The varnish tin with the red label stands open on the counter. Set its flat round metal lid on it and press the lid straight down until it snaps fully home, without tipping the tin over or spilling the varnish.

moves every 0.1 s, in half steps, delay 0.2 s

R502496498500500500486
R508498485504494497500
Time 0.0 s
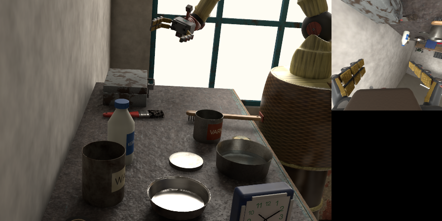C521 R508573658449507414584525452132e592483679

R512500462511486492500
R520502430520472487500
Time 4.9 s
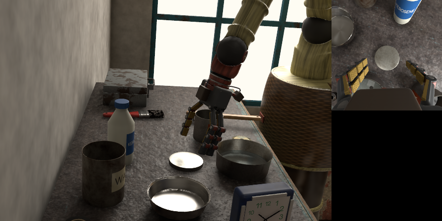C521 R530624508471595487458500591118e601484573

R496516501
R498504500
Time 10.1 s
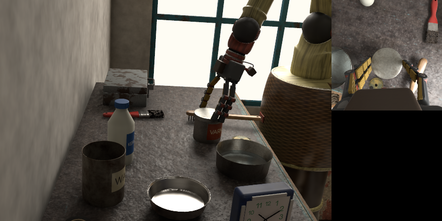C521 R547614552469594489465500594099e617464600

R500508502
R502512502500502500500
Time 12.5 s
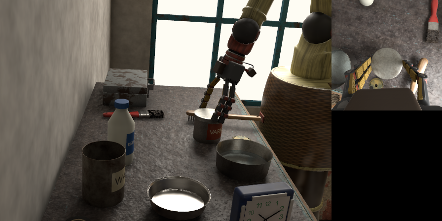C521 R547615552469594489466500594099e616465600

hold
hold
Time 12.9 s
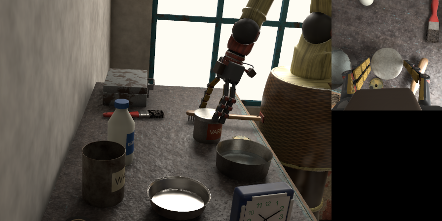C521 R547615552469594489466500594109e616465600

R503486504
R505472505
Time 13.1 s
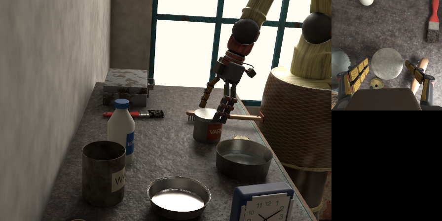C521 R547615552469594489466500594115e616465600

R511448504
R517428507
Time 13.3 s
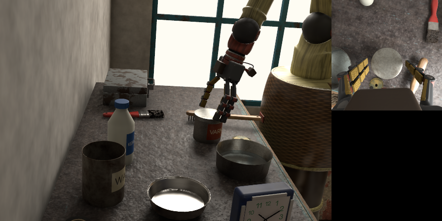C521 R547614552469594489466500594115e617465600

R522414509
R526410510
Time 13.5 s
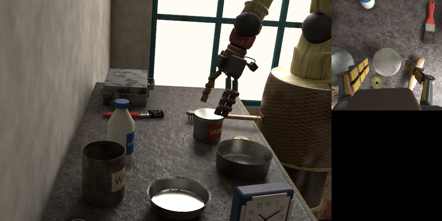C521 R548608553469594489466500594115e619462603

R526416510
R524428509
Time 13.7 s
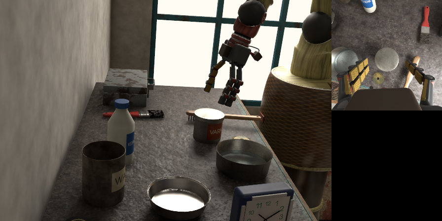C521 R550599554469594489466500594115e625457607

R517446507
R511462506
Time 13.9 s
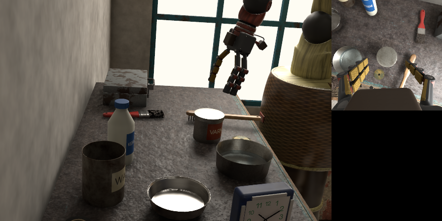C521 R553590554468594488466500594115e631453612

R507478503
R504490501
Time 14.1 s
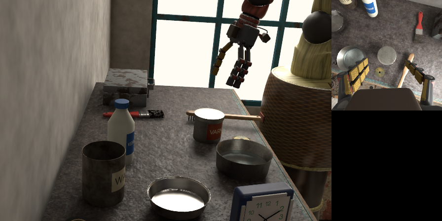C521 R555585555469594489466500594115e635451615

hold
hold
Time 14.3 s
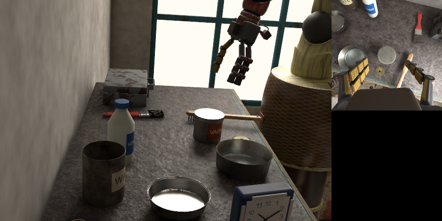C521 R555584555469594489466500594115e636451616

hold
hold
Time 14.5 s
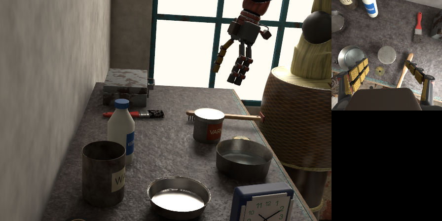C521 R555584555469594489466500594115e636451616

hold
hold
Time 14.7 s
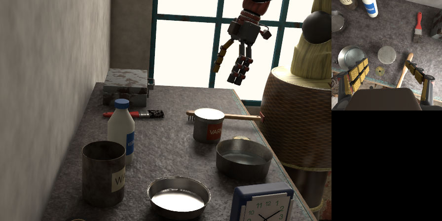C521 R555584555469594489466500594115e636450616

hold
hold
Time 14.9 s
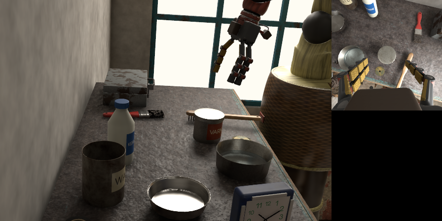C521 R555584555469594489466500594115e636450616

hold
hold
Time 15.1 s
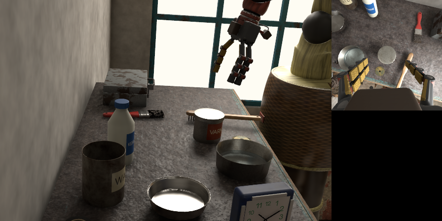C521 R555584555469594489466500594115e636450616

done
